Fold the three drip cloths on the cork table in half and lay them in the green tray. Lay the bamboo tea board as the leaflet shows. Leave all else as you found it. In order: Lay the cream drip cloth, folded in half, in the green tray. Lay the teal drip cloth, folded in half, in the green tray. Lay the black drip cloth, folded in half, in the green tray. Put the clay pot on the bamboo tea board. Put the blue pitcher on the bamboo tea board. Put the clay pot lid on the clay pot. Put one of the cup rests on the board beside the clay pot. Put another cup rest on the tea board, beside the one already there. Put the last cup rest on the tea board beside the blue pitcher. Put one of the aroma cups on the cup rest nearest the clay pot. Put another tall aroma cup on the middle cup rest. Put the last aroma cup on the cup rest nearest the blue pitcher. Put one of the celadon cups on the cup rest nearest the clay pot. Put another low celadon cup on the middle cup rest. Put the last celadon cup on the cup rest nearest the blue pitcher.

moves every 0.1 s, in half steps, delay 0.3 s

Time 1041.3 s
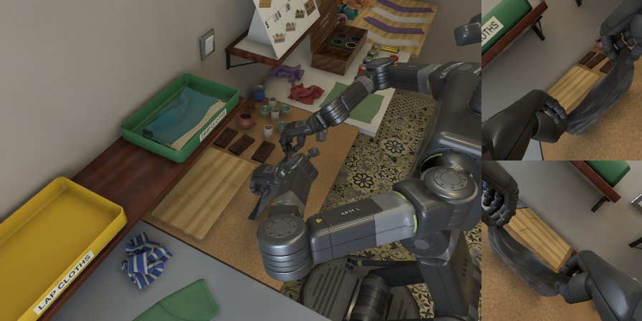C546 R545713472493600500406494533000t516543622i521557625m505556624r488553621l472555610e626667522 L521713430496600507575507434000t516456622i521443625m504446624r487448622l473446609e523643336

R479470514 L476470515
R478470513 L476470515
R478470513 L479468514502500501500
R480470513502500501500 L479470514
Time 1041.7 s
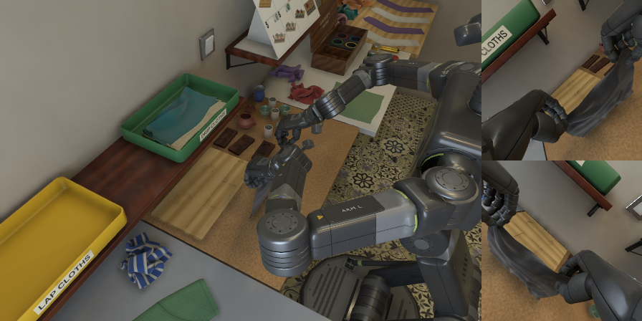C546 R540707474492600500406493533000t516543622i521557625m505556624r488553621l472555610e624664523 L517707432496600507575508434000t516456622i521443625m504446624r487448622l473446609e522639337

R480470513 L478470513
R482474511 L480474513
R486478509 L483476510
R490482507 L488482509
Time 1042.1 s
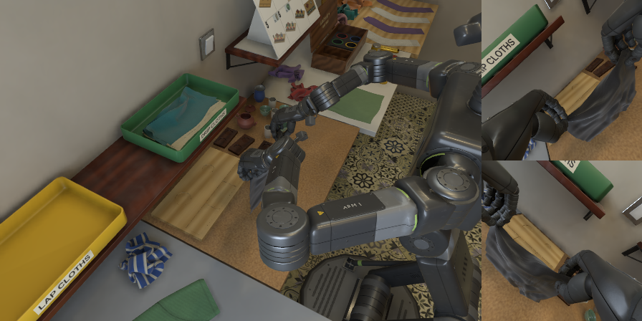C546 R536702477492600500406492533000t516543622i521557625m505556624r488553621l472555610e622661523 L512701435496600508575508434000t516456622i521443625m504446624r487448622l473446609e522637338

R494486505 L492486504
R496492502 L496492502
L500496500
hold
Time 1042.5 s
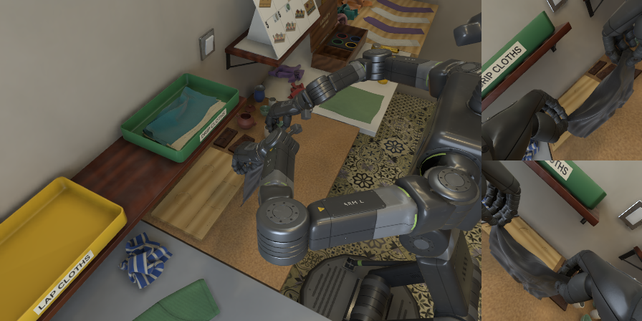C546 R532697479492600500406492533000t516543622i521557625m505556624r488553621l472555610e620658523 L508697437496600508575508434000t516456622i521443625m504446624r487448622l473446609e521634340

hold
hold
hold
R504498501
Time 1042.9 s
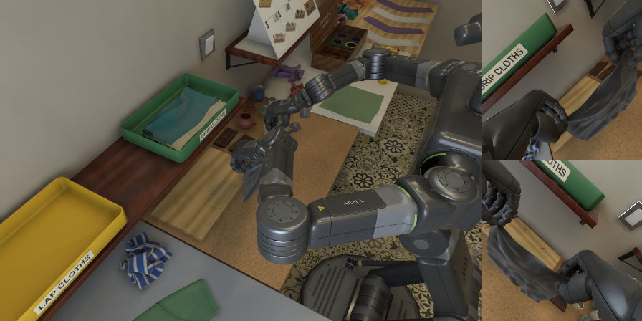C546 R531697479492600500406492533000t516543622i521557625m505556624r488553621l472555610e619658523 L507696438496600508575508434000t516456622i521443625m504446624r487448622l473446609e521634340

hold
hold
hold
hold
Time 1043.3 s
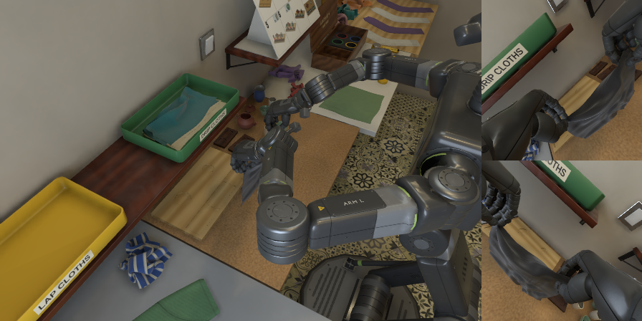C546 R531697479492600500406492533000t516543622i521557625m505556624r488553621l472555610e619658523 L507696438496600508575508434000t516456622i521443625m504446624r487448622l473446609e521634340

hold
hold
hold
hold
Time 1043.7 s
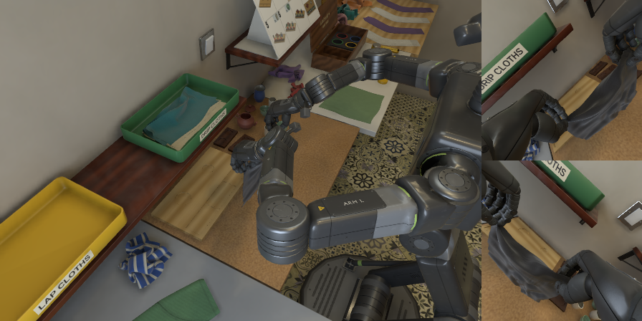C546 R532697480492600500406492533000t516543622i521557625m505556624r488553621l472555610e620658523 L507696438496600508575508434000t516456622i521443625m504446624r487448622l473446609e521634340

hold
hold
hold
hold
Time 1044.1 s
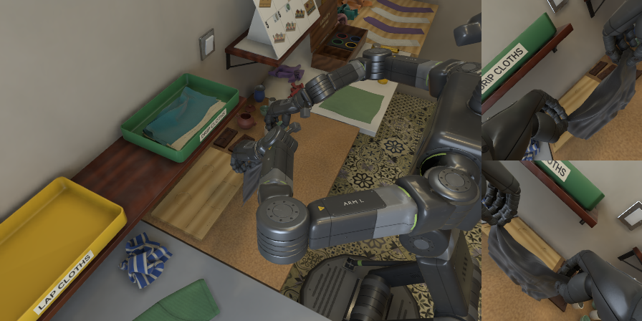C546 R532697480492600500406492533000t516543622i521557625m505556624r488553621l472555610e620658523 L507696438496600508575508434000t516456622i521443625m504446624r487448622l473446609e521634340

hold
hold
hold
R498502503 L496502502
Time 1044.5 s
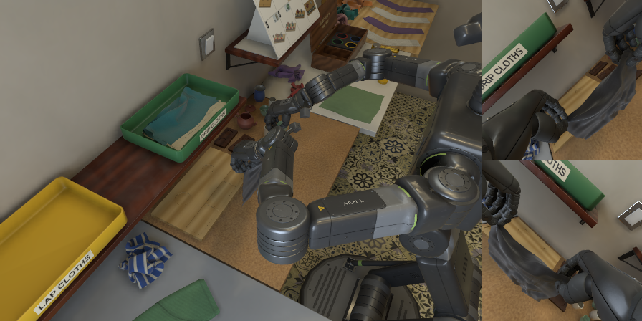C546 R532697480492600500406492533000t516543622i521557625m505556624r488553621l472555610e620658523 L507696438496600508575508434000t516456622i521443625m504446624r487448622l473446609e521634340

R491508508e497496500 L491508506e497498510
R484516511 L484516511
R482520511 L483520512
R486524509 L486524509
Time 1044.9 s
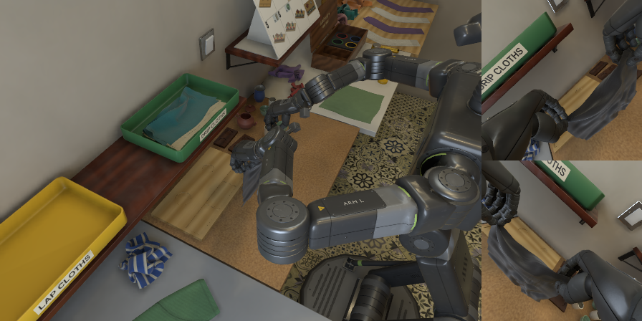C546 R531697480491600500406492533000t516543622i521557625m505556624r488553621l472555610e620658523 L507697438496600508575508434000t516456622i521443625m504446624r487448622l473446609e521634340

R492526507 L492526504
R499530502 L497528500500500503500
R501532498 L503532500
R504532498 L503532500
